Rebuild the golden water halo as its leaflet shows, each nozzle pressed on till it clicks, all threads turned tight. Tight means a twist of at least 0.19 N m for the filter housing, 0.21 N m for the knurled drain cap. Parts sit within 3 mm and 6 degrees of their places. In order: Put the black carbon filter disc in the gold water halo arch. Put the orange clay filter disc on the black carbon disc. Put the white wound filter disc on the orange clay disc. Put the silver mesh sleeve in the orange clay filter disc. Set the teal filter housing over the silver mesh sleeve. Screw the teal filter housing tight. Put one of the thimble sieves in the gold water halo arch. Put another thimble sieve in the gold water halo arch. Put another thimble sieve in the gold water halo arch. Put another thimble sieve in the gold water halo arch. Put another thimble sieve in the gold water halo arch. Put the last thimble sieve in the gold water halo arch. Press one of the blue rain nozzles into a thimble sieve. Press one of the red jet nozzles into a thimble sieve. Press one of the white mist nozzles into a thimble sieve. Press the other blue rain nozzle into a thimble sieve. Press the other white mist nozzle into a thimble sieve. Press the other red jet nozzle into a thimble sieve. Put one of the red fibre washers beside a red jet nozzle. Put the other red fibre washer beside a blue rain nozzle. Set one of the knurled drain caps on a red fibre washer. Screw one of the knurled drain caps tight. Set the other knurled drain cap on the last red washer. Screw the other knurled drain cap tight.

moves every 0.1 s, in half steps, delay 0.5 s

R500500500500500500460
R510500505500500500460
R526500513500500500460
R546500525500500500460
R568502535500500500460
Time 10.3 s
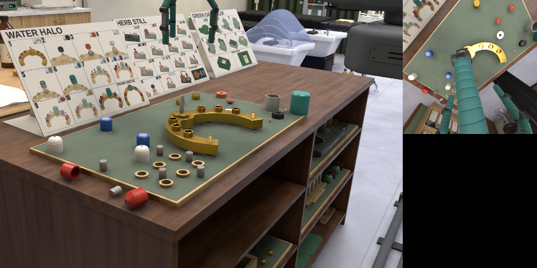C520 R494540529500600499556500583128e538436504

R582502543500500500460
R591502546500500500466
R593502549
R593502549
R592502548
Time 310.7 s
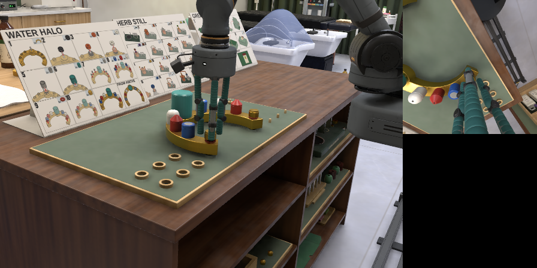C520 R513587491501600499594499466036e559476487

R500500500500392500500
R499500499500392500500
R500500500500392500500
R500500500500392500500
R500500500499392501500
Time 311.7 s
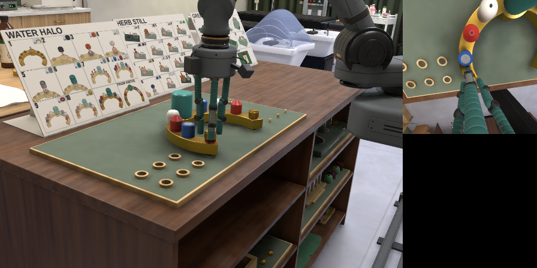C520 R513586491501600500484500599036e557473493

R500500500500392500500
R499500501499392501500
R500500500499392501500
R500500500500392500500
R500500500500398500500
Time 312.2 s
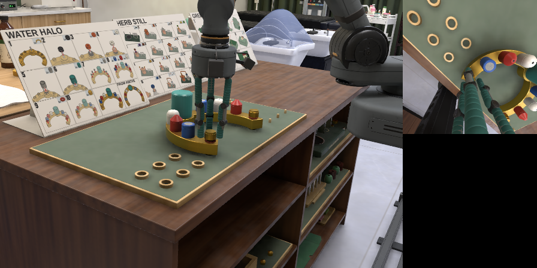C520 R513586491501600499407501536036e557473495

R500500500500438500500
R500500500499480501500
hold
R500500500500500500485
hold
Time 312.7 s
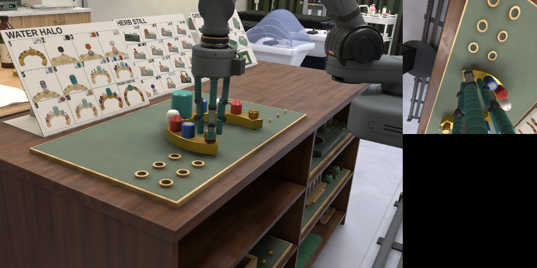C520 R513586491501600499415500447036e556473499

hold
hold
hold
hold
R497500500500508500494
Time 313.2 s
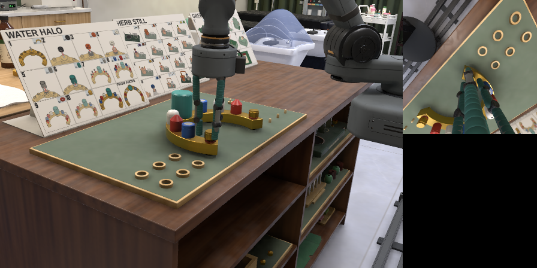C520 R513586491501600499442499419035e557473500

R497500500500546500500
R497500500500588500500
R497500500500606500500
R497500500500610500500
R497500500500610500500e500500483
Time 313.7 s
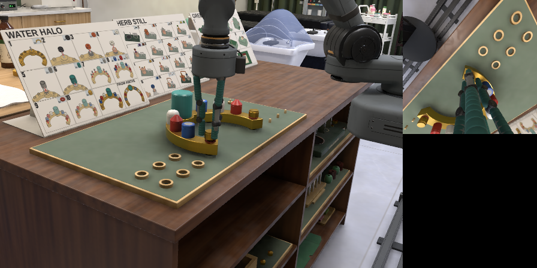C520 R514587491501600499442500419026e556473500

R497500500500610500500
R497500500499612499500
R497500500499612499500
R497500500500610500500
R497500500500610500500
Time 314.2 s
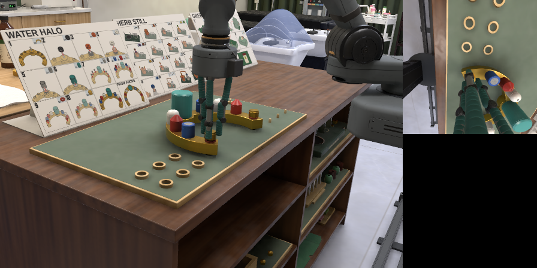C520 R514587491501600499402500481026e557473498

R497500500500612500500
R497500500501612499500
R497500500500610500500
R497500500500610500500
R497500500500610500500
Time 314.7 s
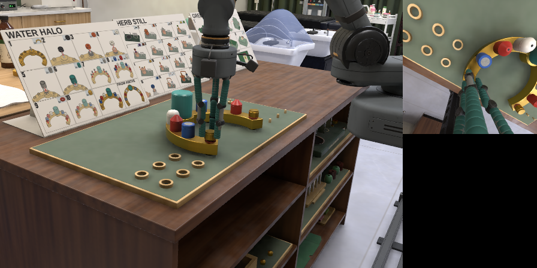C520 R514587491501600499434501575026e557473495

R497500500500610500500
R497500500500612500500
R497500500500612500500
R497500500500610500500e505508485
R499500501500610500500
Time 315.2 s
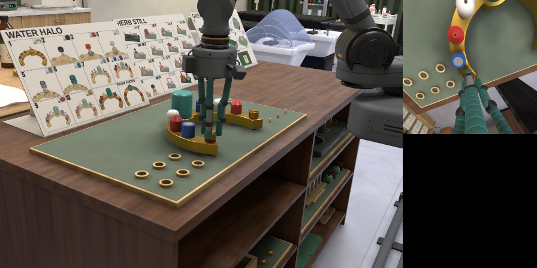C520 R514587491501600499531501595026e557474492

R500500500500612500500
R499500501501610499500
R499500501501608499500
R499500501500610500500
R499500501500610500500
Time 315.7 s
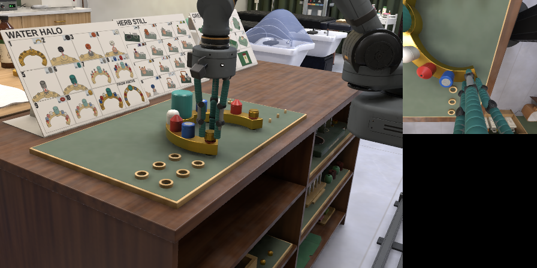C520 R513587491501600499595500531026e558475489

R499500501501610499500
R499500501501610499500
R499500501500600500500
R499500501500562500500
R499500501500522500500
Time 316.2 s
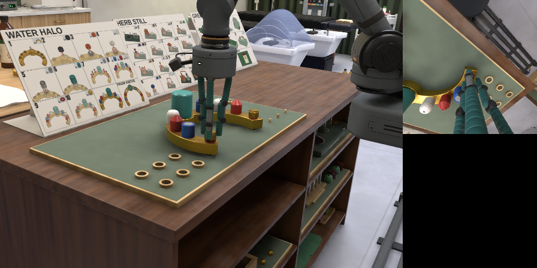C520 R513587491501600499567499426026e559476487

hold
hold
R499500501500500500510
hold
R500500500
